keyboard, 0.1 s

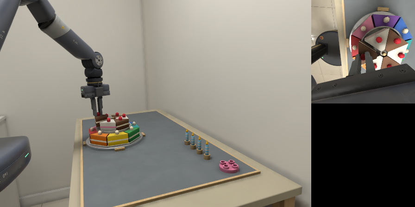R -263 203 918, 0 100 0, 78 0 63, 14. Base. Camera 348, -1 19 98, 100 5 0

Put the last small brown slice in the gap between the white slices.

> d5 f4 w2 x4
